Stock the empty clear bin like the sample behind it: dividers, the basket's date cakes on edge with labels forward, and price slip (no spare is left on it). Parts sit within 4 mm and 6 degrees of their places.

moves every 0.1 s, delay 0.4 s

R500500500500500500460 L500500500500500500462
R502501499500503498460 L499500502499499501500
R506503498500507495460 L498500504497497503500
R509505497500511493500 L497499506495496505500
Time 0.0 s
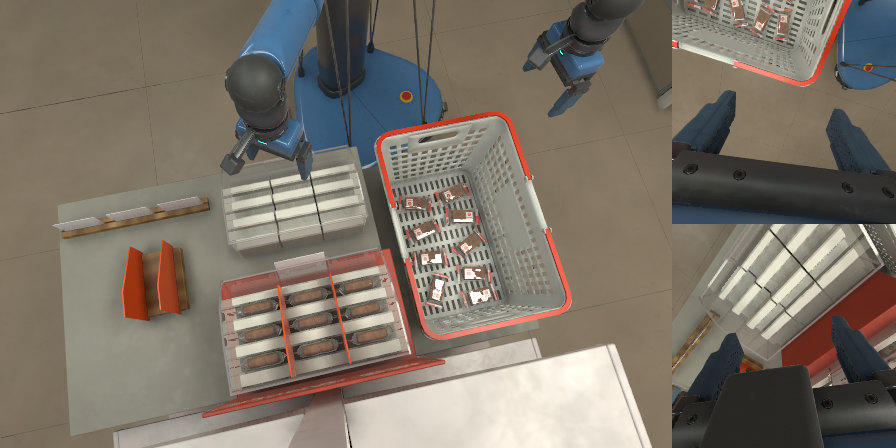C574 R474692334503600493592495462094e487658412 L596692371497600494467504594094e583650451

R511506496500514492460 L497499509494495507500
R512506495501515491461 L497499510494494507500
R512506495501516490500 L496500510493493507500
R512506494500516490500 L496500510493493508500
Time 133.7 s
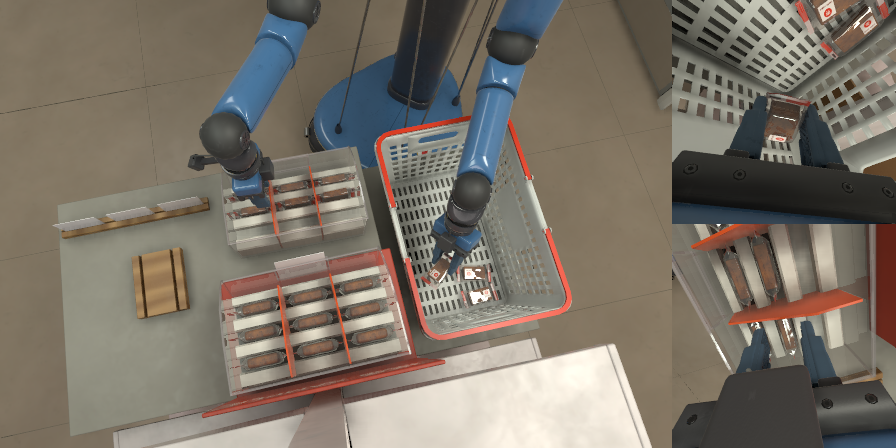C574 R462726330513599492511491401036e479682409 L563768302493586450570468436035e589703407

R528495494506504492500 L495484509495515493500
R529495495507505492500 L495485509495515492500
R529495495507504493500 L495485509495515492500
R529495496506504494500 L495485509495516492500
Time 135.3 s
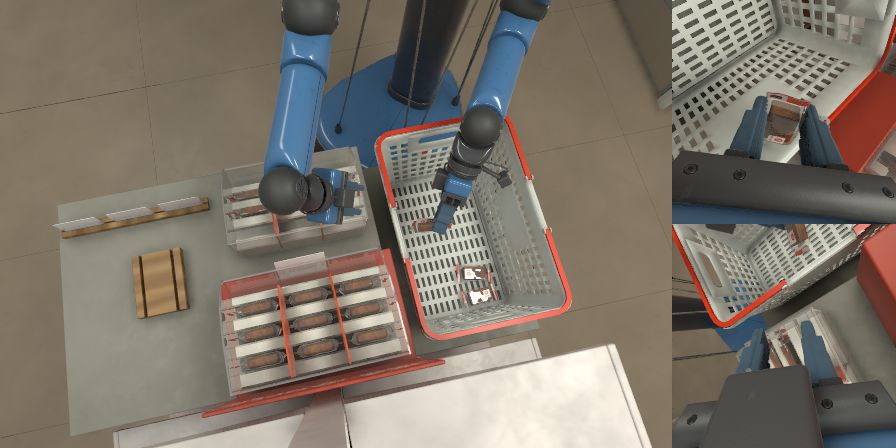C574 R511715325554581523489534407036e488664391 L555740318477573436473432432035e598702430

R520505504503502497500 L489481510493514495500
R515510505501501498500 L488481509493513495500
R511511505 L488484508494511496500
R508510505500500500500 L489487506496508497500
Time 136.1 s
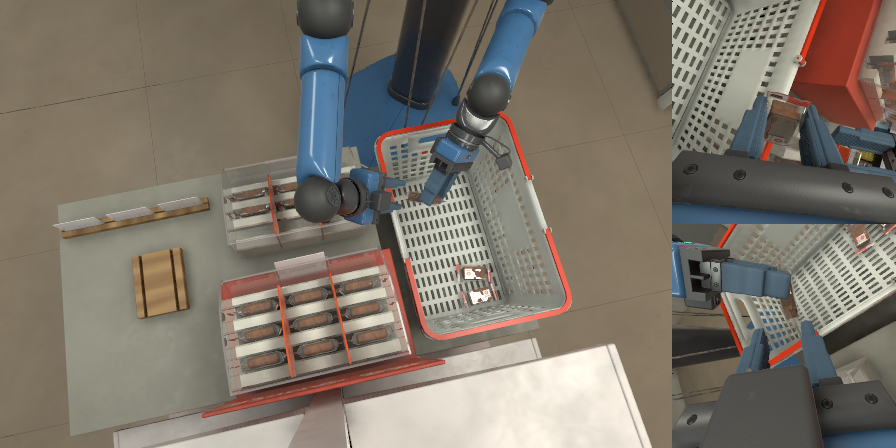C574 R530716328565570529487548413036e494663390 L547725327463564433437429467035e603700438

hold
hold
hold
hold
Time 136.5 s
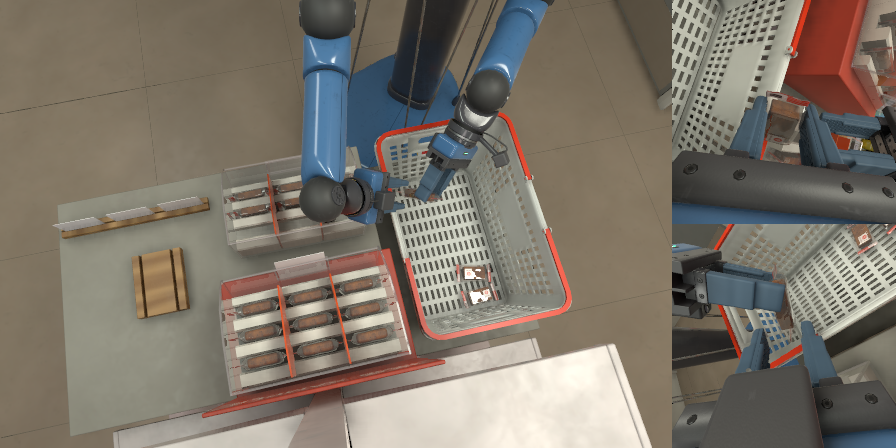C574 R532718329565570529487548413036e495664390 L545723328461564434435430471035e603700438

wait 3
R504506502496502498500
R509512504493503497500
R512515507493503497500
R514515506494502497500
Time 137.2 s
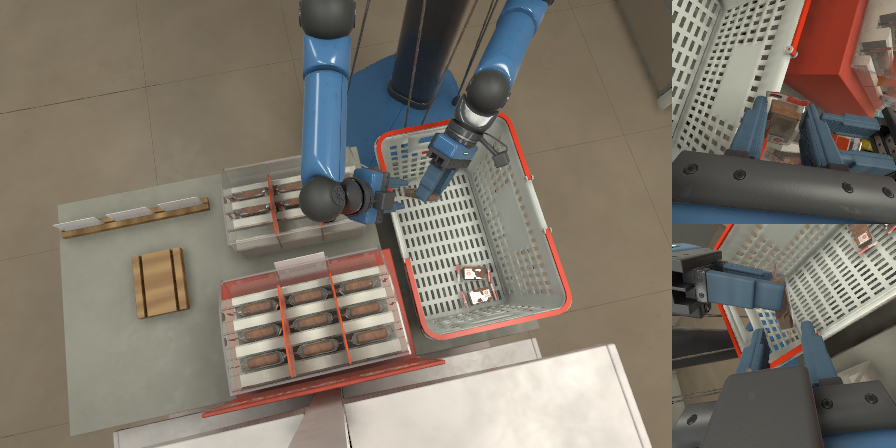C574 R532718329565570529487548413036e495664390 L545723328461564434435429471035e603700438

R513514505497501498500
R510510503
R506505501
R502502500
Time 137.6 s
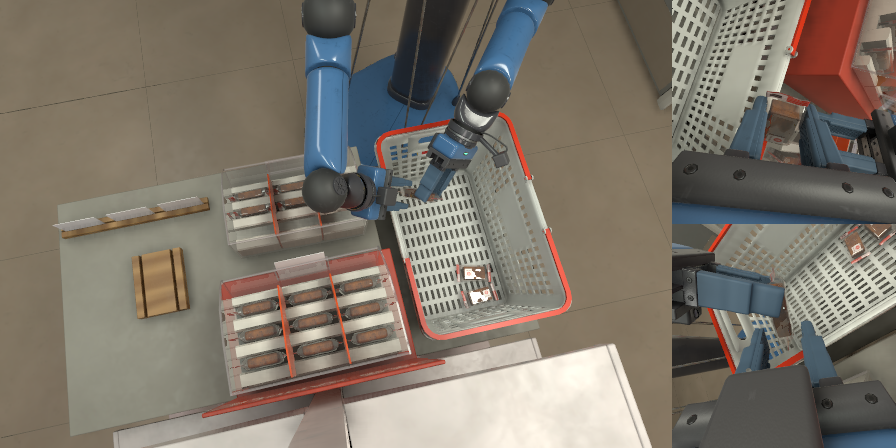C574 R535722330568570521485542410036e496673397 L545723328461564434435429471035e603700438

hold
R499499500500500500480
hold
hold
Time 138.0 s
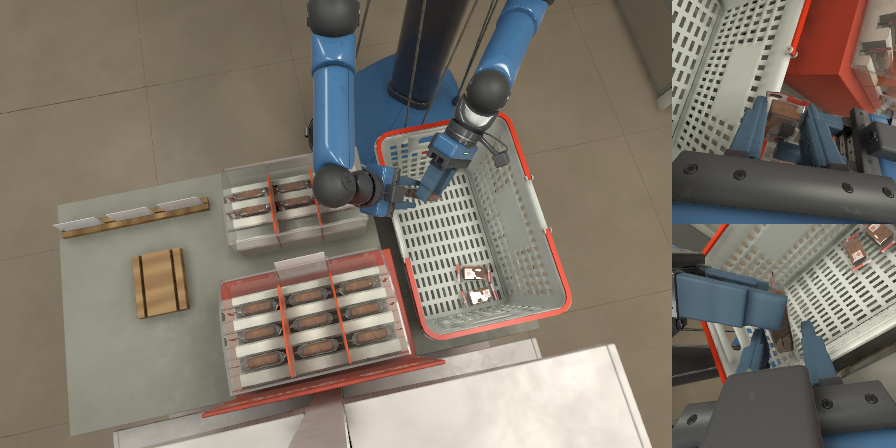C574 R539727332569569519485540409036e497676400 L545723328461564434435429471035e603700438

hold
hold
hold
hold
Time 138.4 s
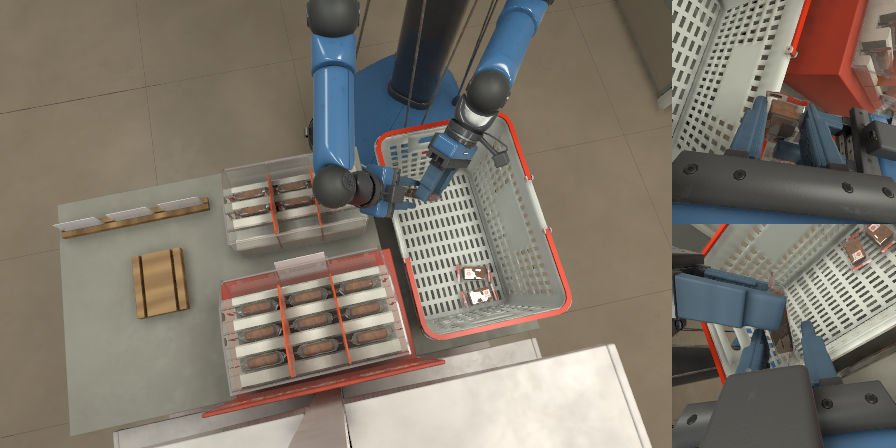C574 R539727332569569519485540409036e497675400 L545723328461564434435429471035e603700438

hold
L500499500500500500521
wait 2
L500500500
L501499501
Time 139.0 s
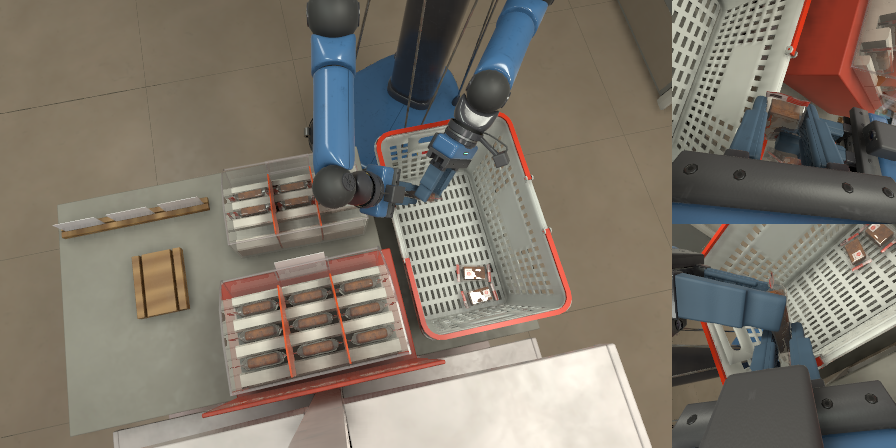C574 R539727332569569519485540409017e497675400 L545723328461564434435429471035e603700438

L506491510
R500500500499500500500 L513481520
R496497500497499502500 L515483516500495502500
R491494499494497505500 L513491505500489505500
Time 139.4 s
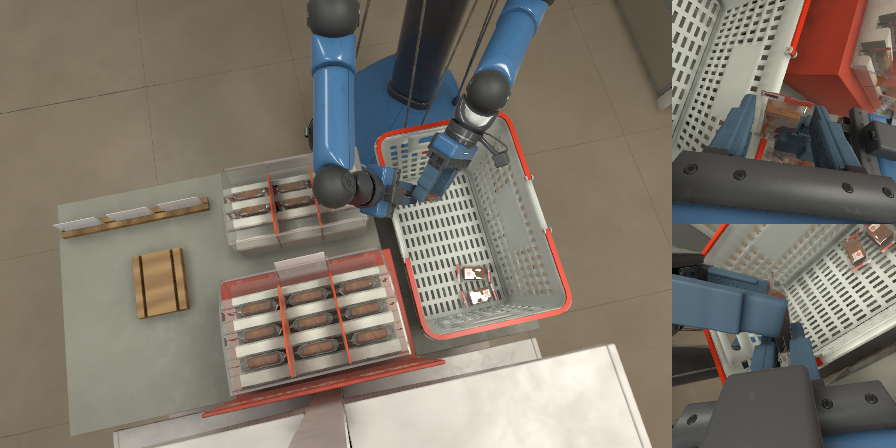C574 R539727331569569519485540409017e497675400 L545723328461564434435429471056e603700437

R485494496492496507500 L510498496501485507500
R482493495490495508500 L509503492501484508500
R481491495489494509500 L509504491501484508500
R482488496489494509500 L509503492500484508500
